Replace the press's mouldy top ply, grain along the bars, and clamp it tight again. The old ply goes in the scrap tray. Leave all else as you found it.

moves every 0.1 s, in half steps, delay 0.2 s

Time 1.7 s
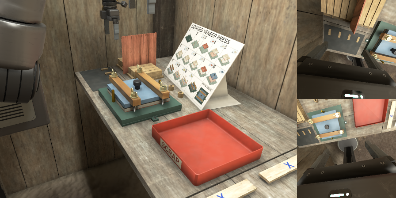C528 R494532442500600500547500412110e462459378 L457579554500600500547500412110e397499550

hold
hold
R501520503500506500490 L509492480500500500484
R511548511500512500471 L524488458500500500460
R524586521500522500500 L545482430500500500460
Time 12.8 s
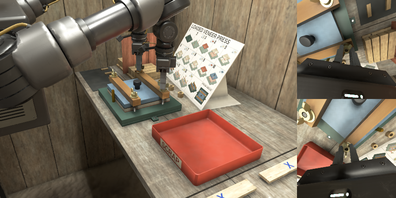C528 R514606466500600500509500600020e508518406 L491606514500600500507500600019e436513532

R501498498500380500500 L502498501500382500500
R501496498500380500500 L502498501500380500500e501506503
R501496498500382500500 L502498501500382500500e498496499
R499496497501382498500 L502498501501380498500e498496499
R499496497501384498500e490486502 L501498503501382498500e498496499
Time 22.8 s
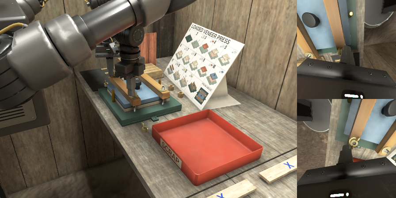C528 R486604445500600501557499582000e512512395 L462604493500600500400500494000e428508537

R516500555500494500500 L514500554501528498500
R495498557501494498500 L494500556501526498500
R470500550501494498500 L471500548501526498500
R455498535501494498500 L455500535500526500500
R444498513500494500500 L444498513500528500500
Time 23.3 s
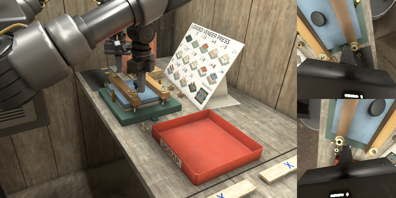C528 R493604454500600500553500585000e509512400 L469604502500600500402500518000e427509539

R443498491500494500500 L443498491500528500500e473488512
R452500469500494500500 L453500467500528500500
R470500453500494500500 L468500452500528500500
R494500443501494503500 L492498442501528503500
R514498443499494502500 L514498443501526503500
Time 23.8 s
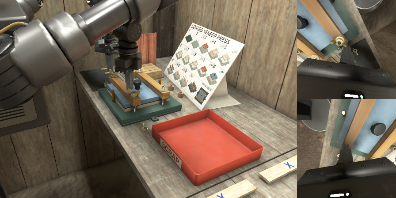C528 R482604457501600500548500588000e506512405 L458604505501600500408501539000e419507544

R535498454500494500500e522492453 L539498456500526500500
R549500471500494500500e517492460 L551500472498528499500
R557500494500496500500 L555500498498528499500
R555500515498496499500 L553500518500528500500
R540500539500494500500 L540498539500526500500
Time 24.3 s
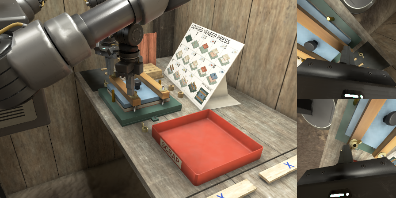C528 R485604446500600501544499590000e511511395 L462604494500600500419500559000e428506537

R523500553500494500500 L522500551500526500500
R500500556500494500500 L499500558501526498500
R479500554500494500500 L477500553501528498500e460494528
R458500538501494498500 L458498537501528498500e455490529
R446498520501494498500 L446498519500528500500e459490524
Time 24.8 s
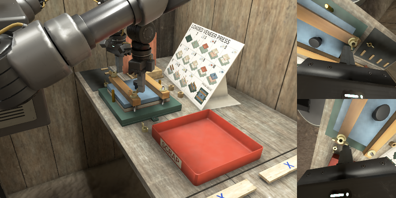C528 R493604454500600500540500592000e510512399 L469604502500600500435500576000e427508538

R443496495501494498500 L443498495500528500500
R450498474500494500500 L448500474500526500500
R467498455500494500500 L463500454501526503500
R485500444501494503500 L485498444501528503500
R507500442499494502500 L511498444499528502500
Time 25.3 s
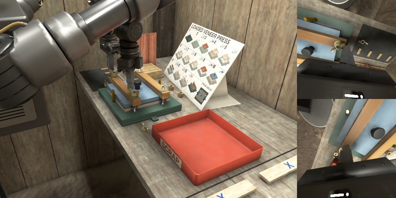C528 R482604457501600500535500594000e506511405 L459604505501600500454500589000e419506543

R528500449499494502500 L528498449500528500500
R546500468 L546500468500528500500
R555500489500496500500e513496469 L554500490500528500500e531498474
R556500511500494500500 L555500515498526499500
R548498531500494500500 L547498533498526499500
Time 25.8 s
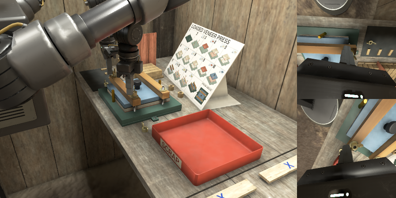C528 R484604446500600500530500595000e511511395 L461604494500600501475499597000e427505536

R526500550500494500500 L527500549500528500500
R506500557499494497500 L506500557500528500500
R483500556501494498500 L481500555501526498500
R463498545501494498500 L463500545501526498500
R449498524500494500500 L449500524501528498500
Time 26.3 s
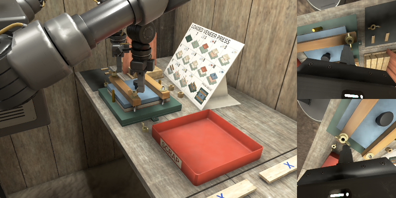C528 R493604453500600500525500597000e510511398 L470604501499600500498500600000e428505536

R446498505500494500500 L444498504500526500500
R460498496 L458498495500518500500
R480500496 Le494492499
hold
hold
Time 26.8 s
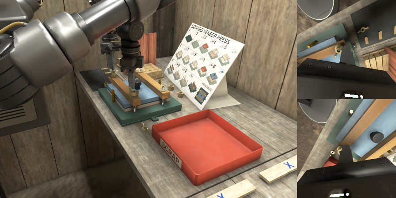C528 R483603458500600500521500598000e505511405 L460604506500600500519500598000e419505543

hold
hold
hold
hold
R499500497
hold
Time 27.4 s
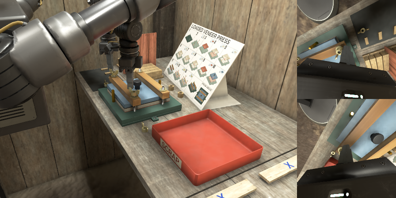C528 R483604458500600500521500598000e505511405 L459603506500600500519500598000e419504542

hold
hold
R501482498 L500482500
R502466494500500500536 L502466496500498500536
R515468476 L515468476500494500500
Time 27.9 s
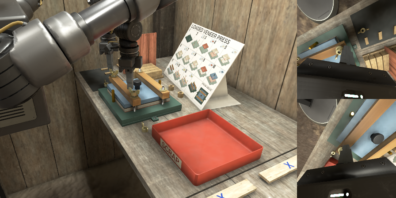C528 R483604458500600500521500598000e506511405 L459603506500600500519500598000e419504542

R523486456e517482455 L525486456502490501500
R523506462 L524506460502492501500
R514518482 L515518480
R503534499 L503534499
R496542505500500500464 L496544505498500499464
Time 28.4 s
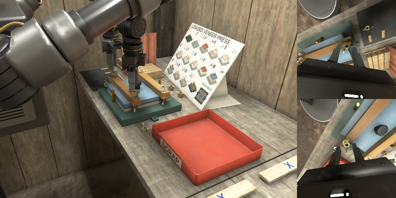C528 R487600451500600500521500598036e508507399 L463600500500600501514499599036e422501538

R497534503 L497534503
R501516498500500500500
hold
hold
L500500500
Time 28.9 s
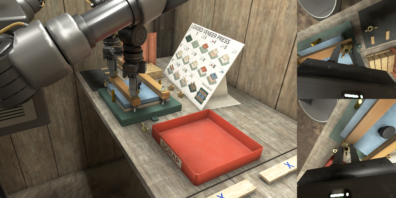C528 R486606452500600500521500598020e509512400 L463606500500600500514500599036e425506539

hold
hold
R502502496500494500500 L501500498499492502500
R502500496500456500500 L501500498499456502500e501498498
R502500496498416499500 L501500498500416500500
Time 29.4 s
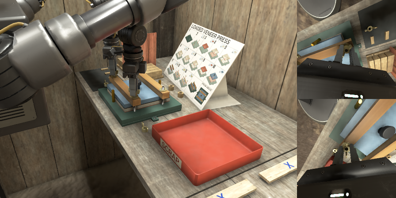C528 R486606452500600500520500598020e509512400 L463606500501600500514500599019e425506539

R501500498498388499500 L501500498500390500500
R501500498498382499500e488478503 L501500498500384500500e500506504
R501500498500380500500 L500500500500384500500
R501500498500380500500 L500500500500384500500
R501500498500382500500 L500498500500384500500e500508504
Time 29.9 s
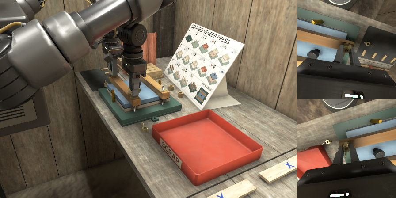C528 R487606452500600500449500586020e508510400 L463606500500600500444500583019e425507539

R501500498500380500500 L499498502500382500500
R501498498501382498500e485476505 L499498502500384500500e498502504
R501498498501382498500 L499498502500384500500
R501498498500382500500 L497498501500384500500
R501498498498380499500 L497498503500382500500e496506505
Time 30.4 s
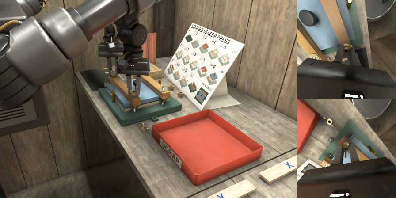C528 R487606452500600500400500506020e505505401 L463606500500600500400500502019e426509540

R501498498499380497500 L497498503500382500500
R501498498501382498500e480476507 L495498502500382500500
R501498498500382500500 L495498502500382500500
R499496497498390499500 L493496501500392500500
R499488497499424497500 L494488499499426502500e496492498
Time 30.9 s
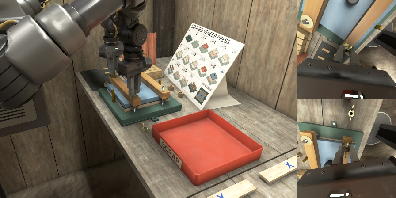C528 R487606452500600500440500420020e502501402 L464606500500600500442500418019e425510541

R499480497 L494482499501466503500e495484496
R499482497500494500500 L494482499
R498490499
hold
hold
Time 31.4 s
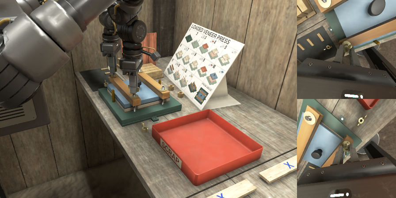C528 R487603452500600500479500402020e499496402 L463603500500600500481501402019e425509541

hold
hold
R498498490500524500500 L490498504500506500500
R497498481500550500500 L482498512500512500500
R496498468500586500500 L469498522500522500500
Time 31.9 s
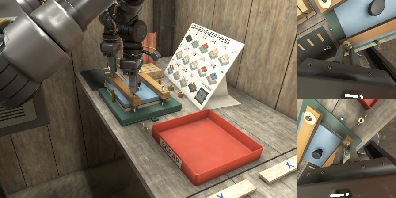C528 R487603452500600500478500402020e499496402 L463603500500600500481500402019e425509541

R496498459500610500500e523504466 L462498527500528500500
R496498453500624500500e522502464 L455498529500530500500
R494498452500628500500e522502464 L454496531500530500500
R496498453500628500500e522504464 L454496531500530500500
R496498453500630500500e520506463 L454500531500532500500
